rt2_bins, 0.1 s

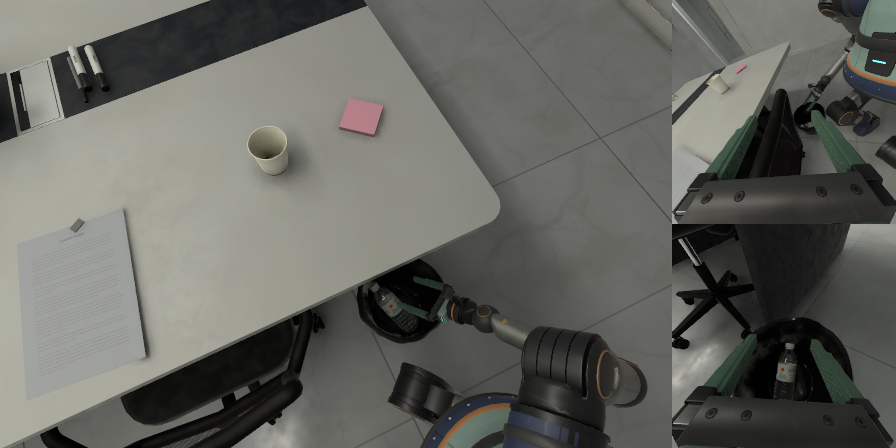R 253 -392 328, 81 -14 -57, -26 -96 -13, 80. L 440 79 849, -25 -88 -41, -85 40 -35, 80. Camera 314 -103 1470, 17 -34 -93, -94 -35 -4

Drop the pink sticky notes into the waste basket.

0 128 128 128 128 128 128 0 128 128 128 128 128 128 0
